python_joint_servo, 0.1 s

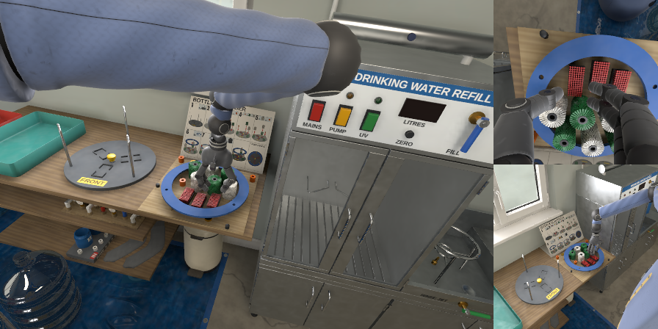R joints 85 68 -114 99 -62 -6 40, 636 -561 100, -1 1 -100, 18 98 0, 43, tips 0 -34 177, 15 32 178, -15 32 178. Torso joints 896. Base. Camera -155 -596 760, 82 -8 -57, -1 -99 11
arm.servo_j([1.475, 1.182, -1.989, 1.723, -1.080, -0.103, 0.701])
arm.gripper.move(0.043)
arm.move_thumb(0.000, -0.034, 0.177)
arm.move_index(0.015, 0.032, 0.178)
arm.move_middle(-0.015, 0.032, 0.178)
torso.move(0.896)
base.move(0.000, 0.000, 0.000)

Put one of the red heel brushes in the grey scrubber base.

arm.servo_j([1.452, 1.184, -1.992, 1.715, -1.054, -0.119, 0.694])
arm.move_thumb(0.000, -0.033, 0.177)
arm.move_middle(-0.015, 0.033, 0.178)
base.move(0.000, 0.000, -0.001)
